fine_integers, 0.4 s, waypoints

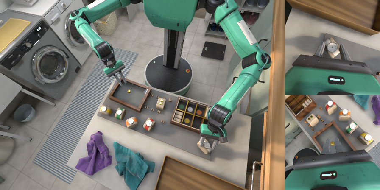R 628 -111 197, 32 51 -80, 85 -53 0, 18. L 773 440 79, 56 9 -82, 16 -99 0, 50. Camera 945 240 884, -36 -27 -89, -39 91 -12
62755,-11095,19671,-23718,-13227,-8013,1770,77288,43982,7891,-29455,-2363,-9144,4981

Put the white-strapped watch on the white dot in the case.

62743,-11104,19680,-23705,-13220,-8020,1770,77288,43943,7898,-29442,-2370,-9193,2781
